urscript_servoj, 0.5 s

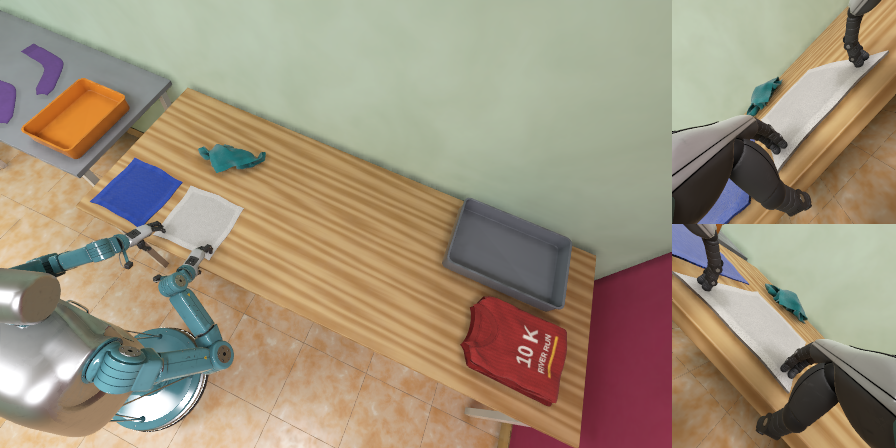R joints 33 31 -42 131 4 -86 46, 490 -133 8, 21 3 -98, 97 11 21, 70, tips 15 5 125, 21 90 126, 4 90 125. L joints 35 22 -47 128 -2 -90 45, 489 88 8, 21 -2 -98, -97 13 -21, 70, tips 15 -5 124, 21 -89 125, 4 -90 125. Torso joints 210. Base. Camera 251 -697 1296, 43 11 -90, 40 -91 8
servoj([0.5749, 0.5424, -0.7369, 2.2846, 0.0750, -1.4988, 0.8049]) # right
rq_move(68) # right
set_thumb([0.015, 0.005, 0.125]) # right
set_index([0.021, 0.090, 0.126]) # right
set_middle([0.004, 0.090, 0.125]) # right
servoj([0.6072, 0.3908, -0.8142, 2.2288, -0.0340, -1.5649, 0.7876]) # left
rq_move(70) # left
set_thumb([0.015, -0.005, 0.124]) # left
set_index([0.021, -0.089, 0.125]) # left
set_middle([0.004, -0.090, 0.125]) # left
set_torso([0.210])
set_base([0.000, 0.000, 0.0000])

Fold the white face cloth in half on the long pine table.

servoj([0.4574, 0.5858, -0.7744, 2.3539, -0.1125, -1.3903, 0.8638]) # right
rq_move(102) # right
set_thumb([0.015, 0.009, 0.125]) # right
set_index([0.021, 0.082, 0.126]) # right
set_middle([0.004, 0.082, 0.125]) # right
servoj([0.5090, 0.4351, -0.8713, 2.2917, -0.2120, -1.4622, 0.8480]) # left
rq_move(109) # left
set_thumb([0.015, -0.013, 0.124]) # left
set_index([0.021, -0.081, 0.125]) # left
set_middle([0.004, -0.082, 0.125]) # left
